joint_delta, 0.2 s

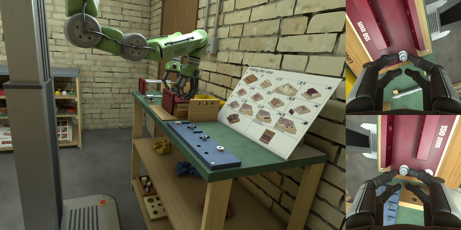R joints -10 -3 69 40 124 149 121, 506 -100 957, -14 6 -99, 98 17 -12, 22, tips 18 -19 147, 18 18 146, -18 11 144, -18 -13 144. L joints -11 -6 73 38 61 -141 47, 508 93 956, -9 -8 -99, -93 36 6, 21, tips 18 17 146, 18 -20 147, -18 -10 144, -18 11 144. Torso joints 773. Base. Camera 93 -975 1153, 37 88 -29, 93 -36 8

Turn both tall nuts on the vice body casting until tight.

R509446516559593408283504t500499500i500502501m500507502r500494502 L494529566352488501786501t500501500i500499500m500494502r500506502 B500500500
